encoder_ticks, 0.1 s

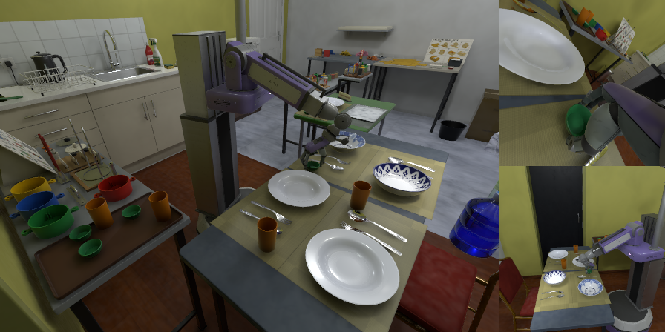R joints 2 66 51 -20 -97 149, 447 -90 14, 0 0 -100, -85 -53 0, 53, tips 14 11 122, 23 80 123, 6 78 123, -8 28 65, -17 31 57. Torso joints 693. Base. Camera 647 -1054 609, -41 74 -53, 89 46 -3
2073,2796,51,1820,941,3743,53,14,11,122,23,80,123,6,78,123,-8,28,65,-17,31,57,693,0,0,2048

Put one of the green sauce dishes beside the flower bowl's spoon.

2073,2796,51,1820,941,3743,55,14,10,122,24,82,123,6,80,123,-8,29,64,-17,31,57,693,0,0,2048
